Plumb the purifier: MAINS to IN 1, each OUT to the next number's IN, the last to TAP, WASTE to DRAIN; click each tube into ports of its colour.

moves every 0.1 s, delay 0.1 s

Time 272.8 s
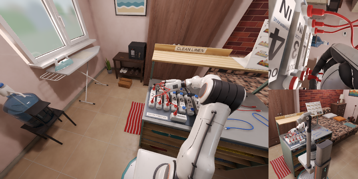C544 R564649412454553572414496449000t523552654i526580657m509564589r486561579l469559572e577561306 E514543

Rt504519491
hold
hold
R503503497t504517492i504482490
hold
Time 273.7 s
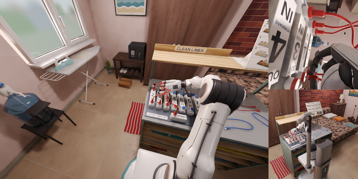C544 R564650411454553571414496449000t521553654i536578657m509564589r486561579l469559572e578562306 E514543

Ri492486491
hold
hold
Ri503484491
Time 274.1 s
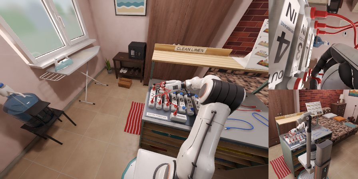C544 R564651411454553571414496448000t523552654i526579657m509564589r486561579l469559572e578562306 E514543

hold
hold
R500500500
R501499500
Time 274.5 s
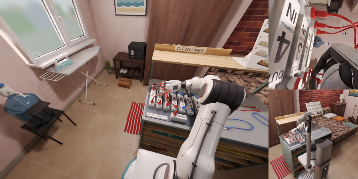C544 R565651411454553571414496448000t524552654i526579657m509563589r486561579l469559572e578562306 E514543

hold
R500500499
R500500498
R501500497
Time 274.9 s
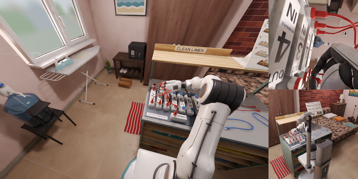C544 R565651411454553571414496448000t524552654i526579657m509563589r486561579l469559572e578562306 E514543

R502500498
R502500499
R502501500
R502501501
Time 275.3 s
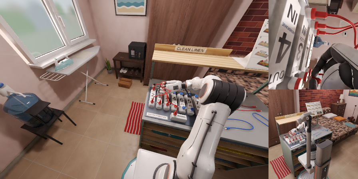C544 R565651411454553571414496448000t524552654i526580657m509563589r486561579l469559572e578562306 E514543

R501501501
R500501501
R500501500
R500502499
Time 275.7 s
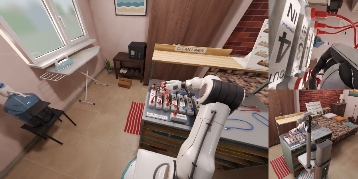C544 R565651411454553571414496449000t524552654i526580657m509563589r486561579l469559572e578562307 E514543

hold
R501501499
hold
hold
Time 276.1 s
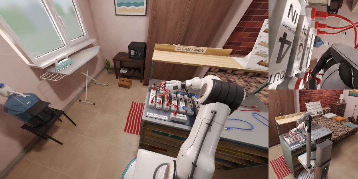C544 R565651411454553571414496448000t523552654i526580657m509563589r486561579l469559572e578562306 E514543

R501501500t503518491i504481489r499500500
R501503500t505527484i506472481m500500501r499500501l500500501
R501506500t506530482i507469479
R501509499i507469478
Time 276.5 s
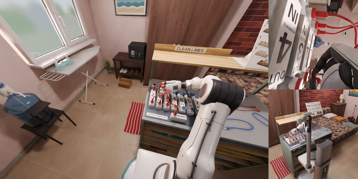C544 R565652411454553571414496449000t523553654i526580658m509563590r485561580l468559573e578562307 E514543

R501511499t506531482m500501499r500501499l501500500
R501512500
R501511500
R500513500
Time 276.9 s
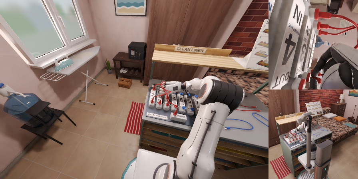C544 R565653411454552572414496449000t522553654i526580658m509564589r486561580l469559573e579563308 E514543

hold
hold
R500505500
R500498499
R500497499
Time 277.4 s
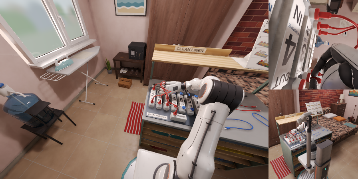C544 R565653411454553571414496449000t522553655i526580658m509564589r486561580l469559572e578563307 E514543

hold
hold
Rt506528483i506471480m500499501r500499500
Rt504515491i503484489m500498507r500500504l502497503
Rt502499498i500501497m500498514r501495508l502496507
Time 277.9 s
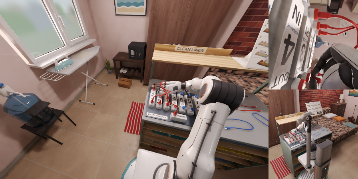C544 R565653410454553571414496448000t523553655i526580658m509564589r486561580l469559573e578562307 E514543

Rt501493500i499507499m500499513r500498507l501497511
Rt501492500i499508499r500499505l500499509
Ri499507500m500500503r500499504l500501506
Rt500498500i499502500m500500502r500500503l500501505
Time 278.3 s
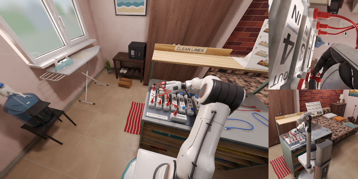C544 R565652411454553572414496448007t524546654i525587656m509562604r486558589l470555584e578562306 E514543

Ri500500501r500500503
R500497499r500500503l501500502
R500494500499500502500i500499500
R499491500498500503500
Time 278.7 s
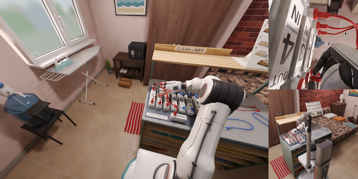C544 R565652411454553571414496448008t524546654i525588657m509562605r486557593l470556588e578563307 E514543

R499491501498500503500l501500499
R499490501498500503500l500500498
R499490500498500503500
R499491500499500503500r499500501l500500498
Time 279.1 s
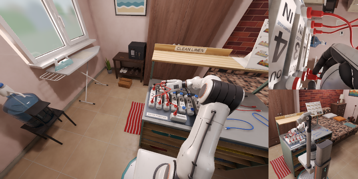C544 R565649411452553570415490449008t524546654i525588657m509562605r486557593l470556587e579563307 E514543

hold
hold
hold
R500500499
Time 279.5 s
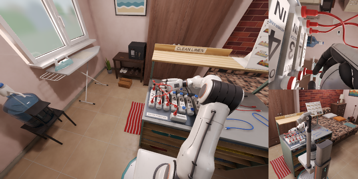C544 R565647411451553569415488449008t524546654i525588657m509562605r485557594l470556585e579564307 E514543

hold
hold
Rt500501500i500498500
Rt500505500i500495500r501500500
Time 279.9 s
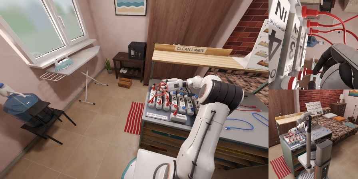C544 R565647411451553569415488449008t524546654i525588657m509562605r485557594l470556585e579564307 E514543

hold
Ri501494500
Rt500502500i501494499
Rt500502500i501494499
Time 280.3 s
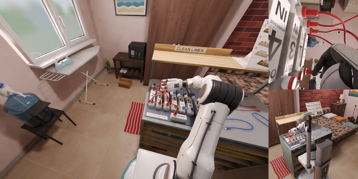C544 R565647411451553569415488449001t524550654i525583657m509562605r486557594l470556585e579564307 E514543

Rt500503500i500495500
Rt500503500i500495500
Rt500504500
Rt500504500
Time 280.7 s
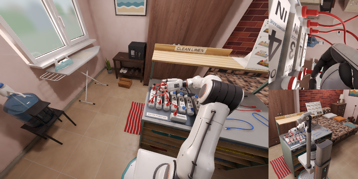C544 R565647411451553569415488449000t524553655i526576657m509562605r486557594l470556585e579564307 E514543

Rt500504500i500498500
Rt500504500
Rt500501499i500497499r499500499
Rt501502498i501496498m500500497r499501496l500500497
Rm500500495r500500496l501500496
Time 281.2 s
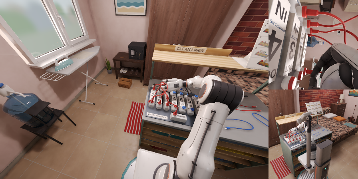C544 R565647411451553569415488449000t524557655i526575657m509562605r486557593l470556585e579564307 E514543

Rm500500497r500500497l501500497
R503496495t500499500i500501500
R507492490t500491501i499510500m499500502r500500502l500500502
R511488484t500485502i498517500m499500503r500500503
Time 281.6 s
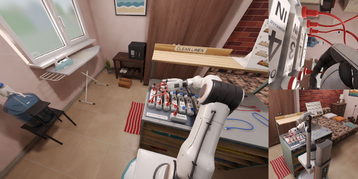C544 R566646410451553569415488449000t524556654i527575657m509562601r486557590l470556581e579562306 E514543

R514486481t500486501i498516500m500500503r500500503l500500503
R519486482500499500500i498510500m500500503r500500502
R523487484500496500500t500497499
R525488485500495500500
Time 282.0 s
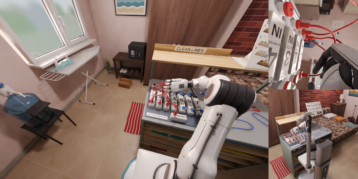C544 R573641403450552569415488448015t524541656i524592657m509562605r486557593l470556584e581560302 E514543

R526489486499494500500
R526489486499494500500
R527490486500495500500
R526490486500495500500
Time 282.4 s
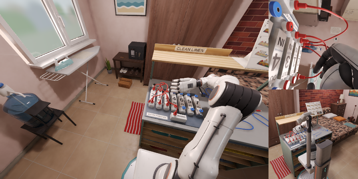C544 R582636397445553565419488442016t524540655i524593657m509562606r486557594l470556584e585562301 E514543

R525489487500495500500
R523490488499495500500
R520492490499496500500
R512495494
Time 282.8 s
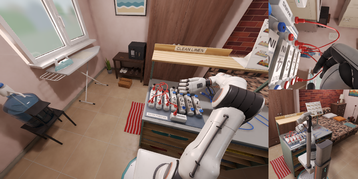C544 R594632391440553561424488436016t524540655i524593657m509562606r486557594l470556584e592567302 E514543

hold
hold
hold
hold
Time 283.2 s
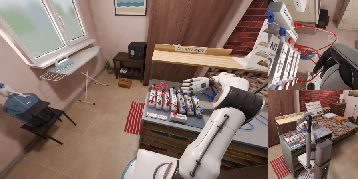C544 R596631390440553560425487435016t524540655i524593657m509562606r486557594l470556584e592567302 E514543

R498496496505498499500t500503500
R497494493510497499500t500506499i500497499m500500499r500500499l500500499
R497492491511496500500t500503500i500497500m500501500r500500501l501500500
R497492491512496500500t500502499i500498499m500500499r500501500
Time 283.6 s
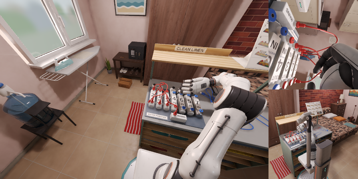C544 R595630389439549562426493433013t524543655i524593657m509562605r486557593l470556584e592565300 E514543

R496491490518494499500t501504498i501495498m500500496r500501497l500500497
R495489488524492498500t501509496i502491496m500500495r500500496l501500496
R495488487527492498500m500500495r500500496
R495489488528492499500t499495502i499503502m500500503r500500503l500500503
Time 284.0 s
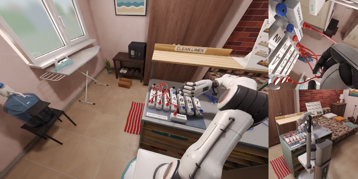C544 R594625385434532568432513428004t525549652i525587654m509562601r486558591l470556582e590561296 E514543

R495490489528491498500m500499505r500500503l500500503
R495491490528492498500
R495491490528492498500m500501502r500500501l500500501
R495491490528492497500m500501501
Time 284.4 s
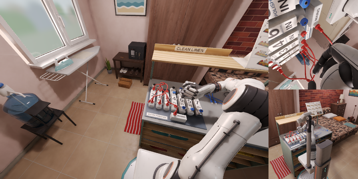C544 R591619381426504567441544432009t524544654i525589656m509561604r486557593l470555584e589557292 E514543

R494491491528493497500
R493492492529493497500
R493493493529494497500
R492493495528494497500
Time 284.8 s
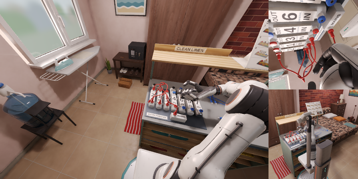C544 R588614376418477553451575455011t524543654i525590656m509562605r486557594l470555584e588555289 E514543

R491494497528494496500
R489496499528494496500
R489498502529495496500
R489500506528495496500
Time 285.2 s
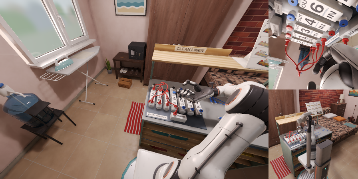C544 R585612374413464535457588483011t524543654i525590656m509562605r486557594l470555584e587555290 E514543

R491502508528495495500
R493504510528496495500
R495504510528497496500
R496505511529497495500
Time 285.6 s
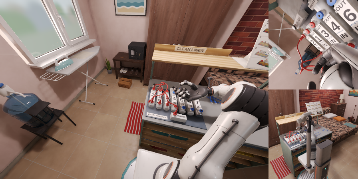C544 R581612377409460510462591519011t524543654i525590656m509562605r486557594l470555584e588558294 E514543

R498505512529497495500
R499505512528497495500
R499505513528498494500
R499505513528498494500
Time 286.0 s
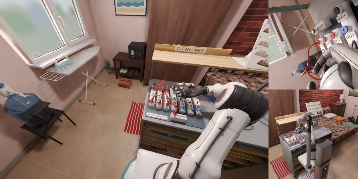C544 R580616381407466488465577554011t524543654i525590656m509562605r486557594l470555584e590564299 E514543

R500506513529498494500
R500506513529498494500
R500506513528499494500
R500507514528499493500
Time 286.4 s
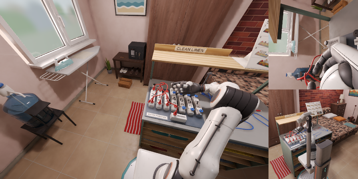C544 R580620387405486471468546583011t524543654i525590656m509562605r486557594l470555584e592571305 E514543

R499509514527499493500
R498510514528499493500
R494512508525499494500
R491513502520500494500
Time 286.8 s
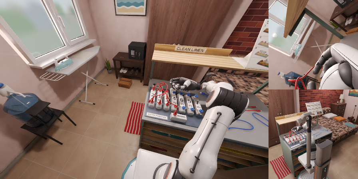C544 R579626393406509467468511594011t524543654i525590656m509562605r486557594l470555584e593576309 E514543

R491513498512501496500
R493510497
R495507497
hold
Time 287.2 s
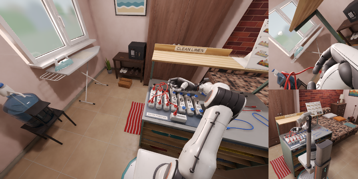C544 R576632392407518469468499595011t524543654i525590656m509562605r486557594l470555584e592575309 E514543

hold
hold
R504490501
R507479501
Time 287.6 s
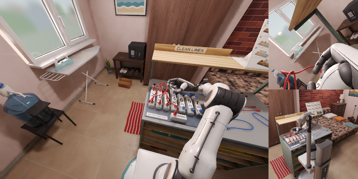C544 R576631393407518469469499595011t524543654i525590656m509562605r486557594l470555584e592575309 E514543

R505468495
R498462487
R487459477
R477462469
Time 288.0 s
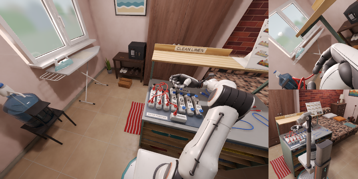C544 R575616388406518470469499595011t524543654i525590656m509562605r486557594l470555584e588565302 E514543

R468466466
R463472468500498499500
R461479474501496494500
R462485480503494487500
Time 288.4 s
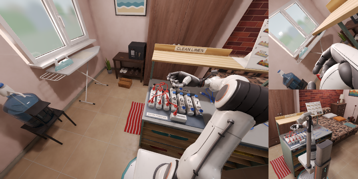C544 R561604375408522469468500595011t524543654i525590656m509562605r486557594l470555584e576550289 E514543

R466490486504491480500
R470493490505489476500
R475495493506489474500
R477497494506490473500
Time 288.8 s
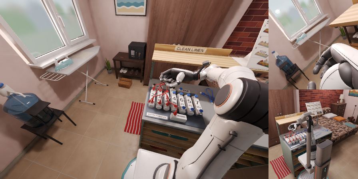C544 R550603370422548460457505590011t524543654i525590656m509562605r486557594l470555584e567544283 E514543

R478498495506490474500
R478499496507490474500
R479500497507490474500
R480501498507490473500
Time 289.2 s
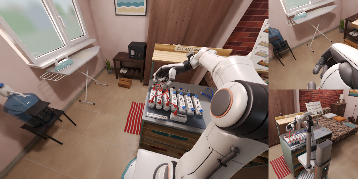C544 R542604368458580456447518583011t524543654i525590656m509562605r486557594l470555584e555539274 E514543

R481504499506490474500
R482506500506490474500
R483507501506490474500
R484509502507490474500
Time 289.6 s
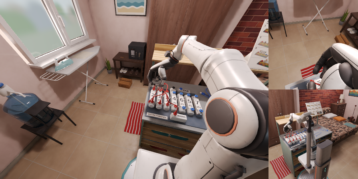C544 R536608369499592460445533577011t524543654i525590656m509562605r486557594l470555584e549537269 E514543

R486511503507490474500
R488512504507490474500
R490514506506490475500
R491515506506490474500
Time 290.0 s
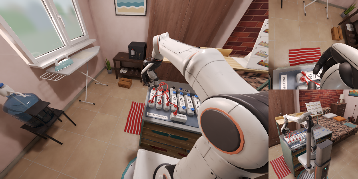C544 R534612372535589470448545573011t524543654i525590656m509562605r486557594l470555584e546537267 E514543

R492517507506490474500
R493517507506490474500
R494520507506490474500
R496521508506490474500
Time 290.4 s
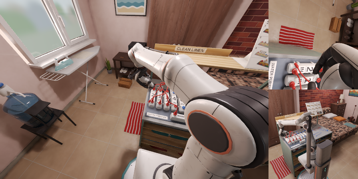C544 R532618376570570485458557570011t524543654i525590656m509562605r486557594l470555584e541538270 E514543

R498523509506489474500
R501523509505490475500
R510519505504492479500
R518513502503494484500
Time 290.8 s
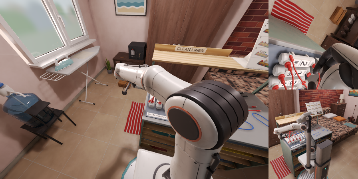C544 R533626382593536503472565570011t524544654i525590656m509562605r486557594l470555584e533540276 E514543

R520508500502496491500
R516505499
R510502499
hold
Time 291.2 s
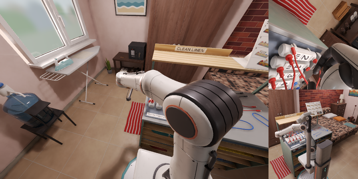C544 R539628382596529507475566571011t524544654i525590656m509562605r486557594l470555584e533540277 E514543

hold
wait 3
R502499499
hold
R502499499
